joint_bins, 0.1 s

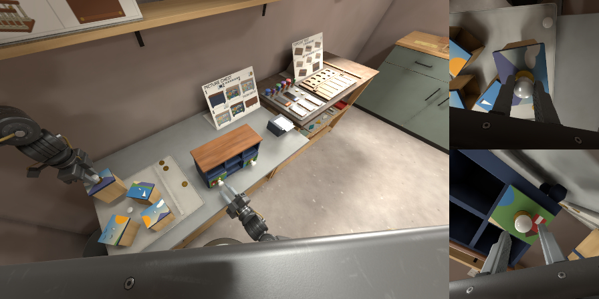R joints 2 22 -73 89 41 7 151, 401 -28 94, 84 54 -7, -40 53 -74, 40. L joints 100 67 -119 106 -70 -2 -126, 430 486 242, 0 0 -100, 96 27 0, 26. Torso joints 910. Base. Camera 122 -4 796, 59 -5 -81, -8 -100 0

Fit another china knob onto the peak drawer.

135 138 120 147 126 107 96 93 136 118 129 131 124 135 181 1 127 128 128 128
